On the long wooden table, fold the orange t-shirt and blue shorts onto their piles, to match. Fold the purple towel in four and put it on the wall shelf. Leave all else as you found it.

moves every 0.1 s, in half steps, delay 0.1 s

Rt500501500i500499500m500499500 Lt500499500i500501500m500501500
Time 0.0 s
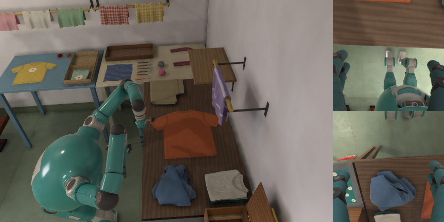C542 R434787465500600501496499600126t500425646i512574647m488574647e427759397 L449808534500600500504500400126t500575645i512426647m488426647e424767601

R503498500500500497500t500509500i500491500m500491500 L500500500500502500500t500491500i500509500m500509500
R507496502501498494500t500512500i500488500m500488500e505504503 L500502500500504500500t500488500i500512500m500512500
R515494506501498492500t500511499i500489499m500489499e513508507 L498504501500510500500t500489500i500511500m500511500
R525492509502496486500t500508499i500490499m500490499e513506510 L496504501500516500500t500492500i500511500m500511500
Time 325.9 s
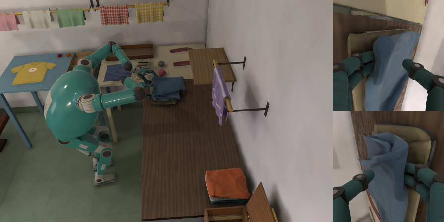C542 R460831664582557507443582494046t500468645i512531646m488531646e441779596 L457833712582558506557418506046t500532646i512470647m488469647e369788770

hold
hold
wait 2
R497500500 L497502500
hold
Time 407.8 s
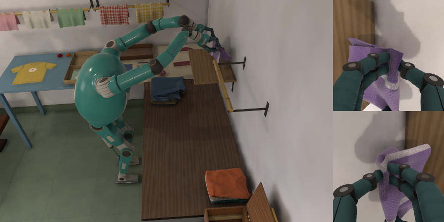C542 R569728641581558511442581499004t500484645i512505645m488505646e473725589 L565729679580558511559419500005t500517645i512495645m488495645e462722714

hold
hold
hold
hold
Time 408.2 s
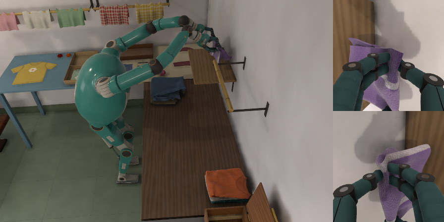C542 R569728641581558511442581499004t500484645i512505645m488505646e473725589 L564729679580558511559419500005t500517645i512495645m488495645e462722714

hold
hold
hold
hold
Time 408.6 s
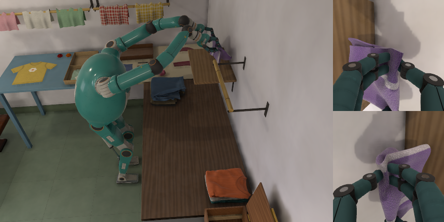C542 R569728641581558511442581499004t500484645i512505645m488505646e473725589 L564729679580558511559419500005t500517645i512495645m488495645e462722714

hold
hold
R500502500 L500502500
R500504500 L500504500
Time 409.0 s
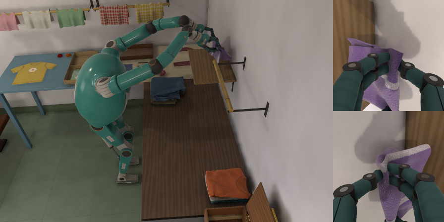C542 R569728641581558511442581499004t500484645i512505645m488505646e473725589 L564729679580558511559419500005t500517645i512495645m488495645e462722714

R502508499 L500508500
R500512500 L500510500
R500514500 L500514500
R500516500 L500516500
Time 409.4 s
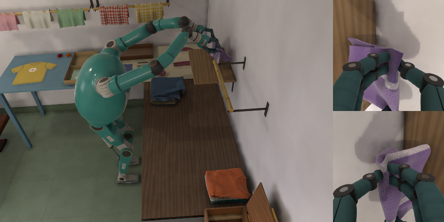C542 R569730641581558511442581499004t500484645i512505645m488505646e473726588 L564731679580558511559419500005t500517645i512495645m488495645e462723715

R497516500 L497518500
R492516499 L493518501
R488516497 L487516500
R482516499 L480514498
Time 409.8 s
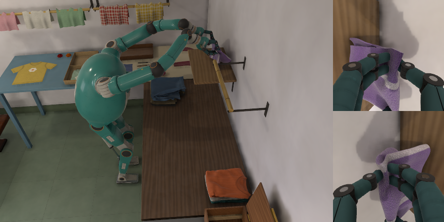C542 R567734641581558511442581499004t500484645i512505645m488504646e474729584 L563735679580558511559419500005t500517645i512495645m488495645e462725718

R476514498 L476512498
R472512497 L473512501
R470514498 L470512498
R472512499 L470514498
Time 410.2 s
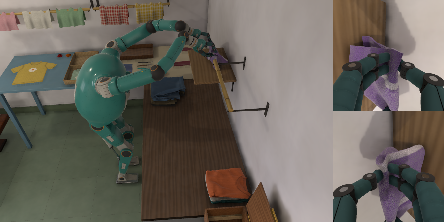C542 R562737641581558510442581499004t500484645i512505645m488504646e474730578 L557738679581558511558419500005t500517645i512495645m488495645e461725723

R473514498 L473514498
R476516498500500503500 L477514500
R479518499 L479516499
R480516498 L480518498
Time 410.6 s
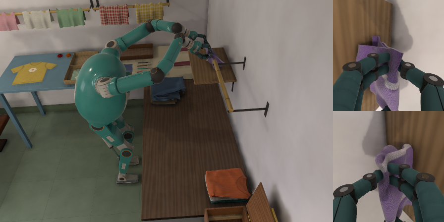C542 R556740640580559510441581499004t500484645i512505645m488504646e474731574 L552741679581558511559419500005t500517645i512495645m488495645e460726728

R480518498 L480518498
R480518498 L482518499
R482520499 L482520499498498501500
R482520499 L482520499
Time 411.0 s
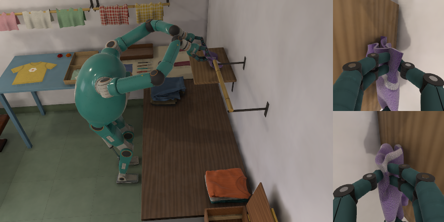C542 R553744640580559510441581499004t500484645i512505645m488505646e474732572 L548745678580558511559419501005t500517645i512495645m488495645e459727730

R482520499 L482518499
R482518499 L482518499
R482520499e496502485 L482520499
R480520498 L482520499
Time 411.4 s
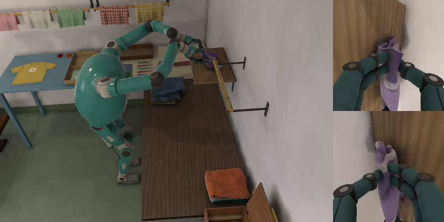C542 R548748640580559510441581499004t500484645i512505645m488505646e474734569 L544749678580559511559419501005t500517645i512495645m488495645e458728732

R482518499 L480518498
R483522498 L482522499
R483518498501498502500 L483518498
R483516498 L484516500500500503500
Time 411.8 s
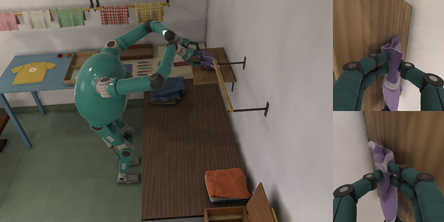C542 R544753640580559511441581499004t500484645i512505645m488505646e474736565 L540754678580559511559419501005t500517645i512495645m488495645e458730735

R483514498500500503500 L484514500
R484514500 L486512498
R490512500 L489512499
R493510501 L492510499
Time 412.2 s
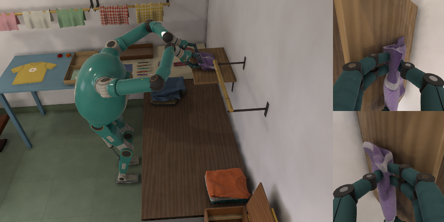C542 R541756639579560511440580499004t500484645i512505645m488505646e474737564 L537757677579560511560420501005t500517645i512495645m488495645e457730736

R494506499 L494506499
L497504500
hold
hold
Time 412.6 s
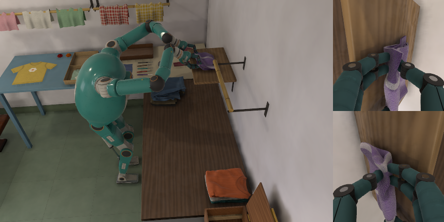C542 R540757639579560511440580499004t500484645i512505645m488505646e474737564 L536758677579560511560420501005t500517645i512495645m488495645e457731737

hold
Rt500514494i500492496m500492495 L500498500t500486494i500508497m500507497
R500496500t500503498i500504500m500504499 L500496500t500496498i500495500m500496500
R500494500t500491500i500518501m500518501 L500494500t500508500i500482501m500482501
R497494500t500487501i500520501m500519501 L500494500t500512500i500481501m500480501
R499496498t500486501i500519501m500519501 L499494498t500513501i500481501m500481501
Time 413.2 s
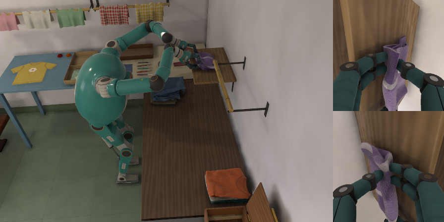C542 R540756639579560511440580499018t500480645i512516646m488515646e474736564 L536757677579560511560420501019t500521645i512485646m488484646e457730737

R500494500t500493500i500509500m500510500 L499494498t500506500i500490500m500491500
R500494500t500498500 L500494500t500502500i500496500m500497500
R500496500 L500494500
R500496500t500501500
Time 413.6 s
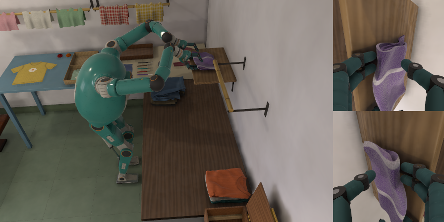C542 R540755639579560511440580499041t500470645i512528646m488528647e474736564 L536756677579560511560420501040t500529645i512472647m488472646e457730736

R500494500 L500496500
R500494500 L498496501
L497496500
R497498500 L497498500
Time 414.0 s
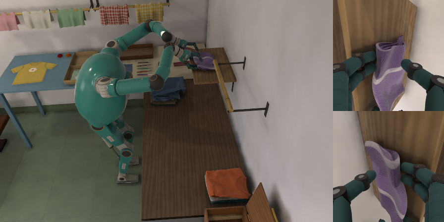C542 R540754639579560511440580499040t500471645i512528646m488528647e474736564 L536755677579560511560420501041t500529645i512472647m488472646e457730737

L497500500
R496500498 L497500500
R494500499 L494500499
hold
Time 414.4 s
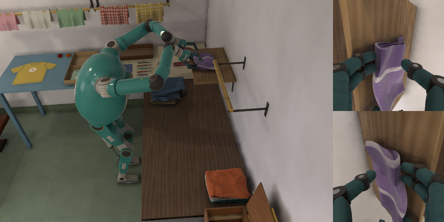C542 R539754639579560511440580499040t500471645i512528646m488528647e473735564 L535755677579560511560420501041t500529645i512472647m488472646e457729737

R496500501 L496500501
R493500501 L494500499
R490500500498500501500 L490500500498502501500
R483498498497502502500 L483498501495502504500e490490510
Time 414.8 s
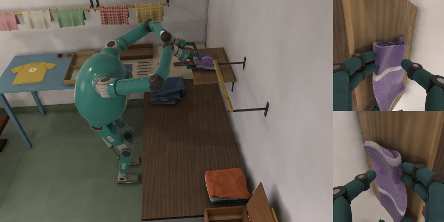C542 R538754639579560510440580499040t500471645i512528646m488528647e473735563 L534755677579560511560420501041t500529645i512472647m488472646e456729738

R476498498495502504500 L476498498497502505500
R472496499494502505500 L473496498494502505500
R473496498493504508500 L472496499492504506500
R479490499493502508500 L478490502493502508500
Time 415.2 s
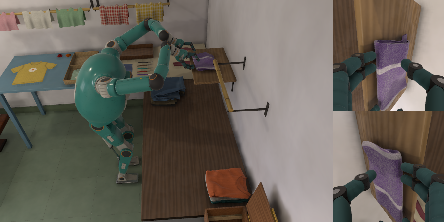C542 R533753639578563507437578497040t500471645i512528646m488528647e473733565 L528754677578563507563422504040t500529645i512472647m488472646e454728741

R486484498496500508500 L484484500498502507500
R490474497499502508500 L490474500499500508500
R492464496499502508500 L491464502499500508500
R495458497498500507500 L494458502501500507500
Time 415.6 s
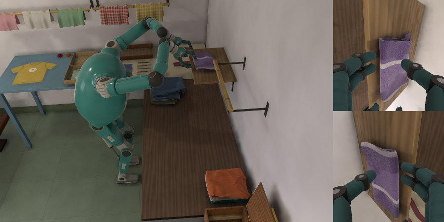C542 R530749638574568505433574496040t500471645i512528646m488528647e472729566 L525750677574567505567426505040t500529645i512472647m488472646e453725740

R496458495499500506500 L495458504501500507500
R499460496501500507500 L498460504501500507500
R500462497501500507500 L500462503499500506500
R500464497499500506500 L500464503499500506500
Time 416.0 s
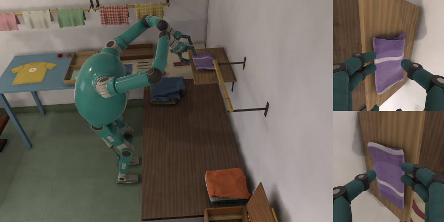C542 R529740637570571505429570495040t500471645i512528646m488528647e471725568 L524741678570571505571430505040t500529645i512472647m488472646e452721738

R500466497498500504500 L501466504499500506500
R502464496498500504500 L501464504499500506500
R502464496499500506500 L500464503501500504500
R501464494 L500464503501500504500
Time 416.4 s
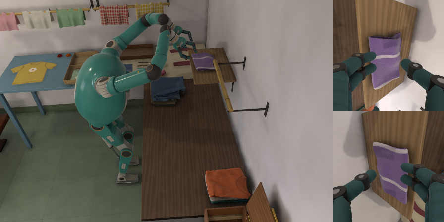C542 R529732637567574504426567495040t500471645i512528646m488528647e470721571 L524733678567574504574433505040t500529645i512472647m488472646e452718735

R502466496501500504500 L501466504501500504500
R500470497 L501472504500500503500
R500476497500500503500 L500476503500500503500
R500484497 L500484503
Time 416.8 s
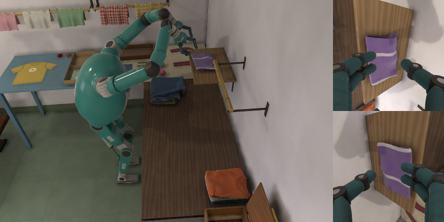C542 R529725636565576505424565495040t500471645i512528646m488528647e468717573 L524726679565576504576435505040t500529645i512472647m488472646e451715733

R502490499 L500490500
L500496500
R500498500
hold
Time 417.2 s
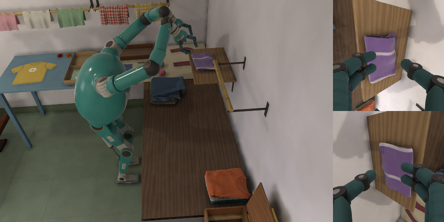C542 R529724635564576505424565495040t500471645i512528646m488528647e468717573 L524725679564576504576435505040t500529645i512472647m488472646e451714732

hold
R500500500498502501500 L499500506t500504500i500496500m500495500
L500500513t500513500i500487500m500487500
R500502500500500500500 L501500524500500497500t500514500i500486500m500486500
R500502500 L501502534499500496500
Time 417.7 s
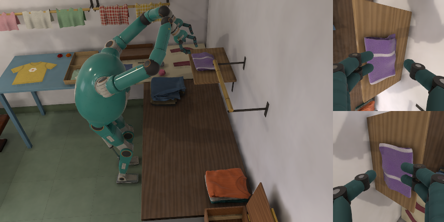C542 R529724635564577504424564495040t500471645i512528646m488528647e468716574 L524725682565576504576435505061t500540645i512462647m488462647e450715735

L502504544499500493500
L505506552501500492500
L507510558501500492500e473512547
L507514558501500492500
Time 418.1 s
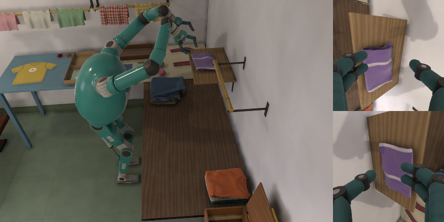C542 R529724635564577504424564495040t500471645i512528646m488528647e468717574 L525726693569572505572431505069t500544645i512458647m488458646e446718744

L507514555500500490500
L508516552500500490500
L511518550501500492500
L513518549501500492500
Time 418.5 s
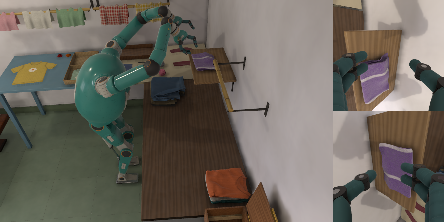C542 R529724635564577504424564495040t500471645i512528646m488528647e468717574 L527730705574567505567426504069t500544645i512458647m488457646e441722753

L513520546500500490500
L513522543500500490500
L514522540500500490500
L515524539500500490500
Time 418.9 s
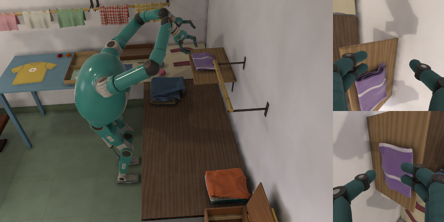C542 R529724635564577504424564495040t500471645i512528646m488528647e468717574 L530734714579561505561421504069t500544645i512458647m488457646e436727760

L518528536501502489500
L520534535500502487500
L521538534500502487500
L523542533500502487500
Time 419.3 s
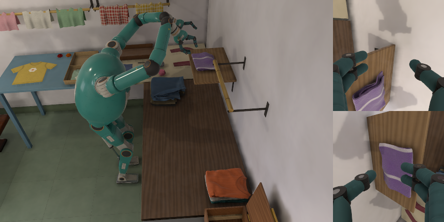C542 R529724635564577504424564495040t500471645i512528646m488528647e468717574 L534741722584554504554416503069t500544645i512458647m488457646e431732765

L525544529500502487500
L525542526500502487500e485516514
L523536520501502489500
L518530516501502492500
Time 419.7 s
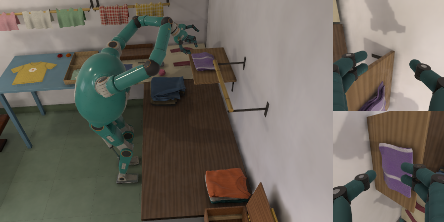C542 R529724635564576504424564495040t500471645i512528646m488528647e468716574 L540749727589546503546411502069t500544645i512458647m488457646e429736768

L511524511
L508514507500500497500
hold
hold
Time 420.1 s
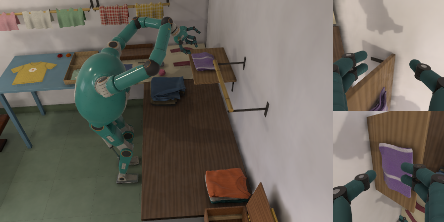C542 R529724635564577504424564495040t500471645i512528646m488528647e468717574 L542753729590544503544410501069t500544645i512458647m488457646e429738769

hold
hold
L500496497
L499492493500500503500
L500486487499498506500
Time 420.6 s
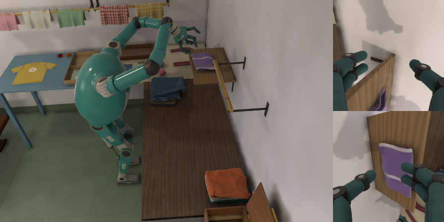C542 R529724635564577504424564495040t500471645i512528646m488528647e468717574 L541752728589545503545411501069t500544645i512458647m488457646e429737768

L498480481499498506500
L499474473499500508500
L500468467500498510500
L500468464500498513500
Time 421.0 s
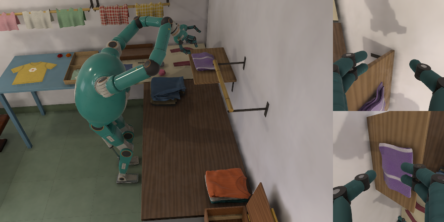C542 R529724636564577504424564495040t500471645i512528646m488528647e468717574 L541747723587550503550413502069t500544645i512458647m488457646e434735765

L500470462500498513500
L501474459500498513500
L501478456500498513500
L501486456500498513500
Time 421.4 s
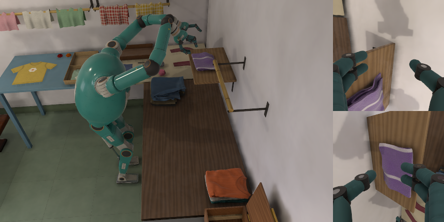C542 R529724635564577504424564495040t500471645i512528646m488528647e468717574 L541741714581558504558419503069t500544645i512458647m488457646e441731757

L504492456500498513500
L504498454500498513500
L505500451499500511500
L508500448499500511500
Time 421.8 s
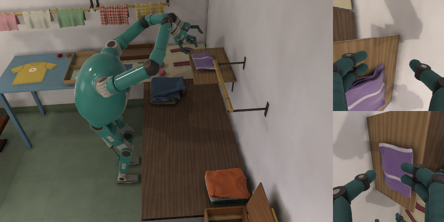C542 R529724635564577504424564495040t500471645i512528646m488528647e468717574 L542740704575565505565424504069t500544645i512458647m488457646e448728749

L509500447500500513500
L508502445500500513500
L508504445499500511500e525484450
L509504450499500511500
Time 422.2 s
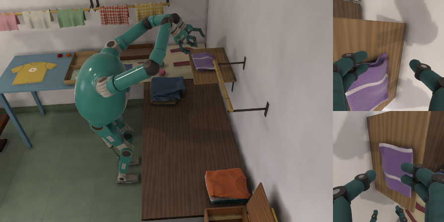C542 R529724635564577504424564495040t500471645i512528646m488528647e468717574 L544741694570572504571430505069t500544645i512458647m488457646e453726741

L507502454500500513500
L505506458500500513500
L504508464499500511500
L505516471
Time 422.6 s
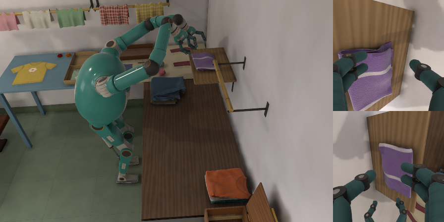C542 R529724635564577504424564495040t500471645i512528646m488528647e468716574 L545742683562578504578438505069t500544645i512458647m488457646e458724728

L503524478
L500530484
L501528489
L501522494
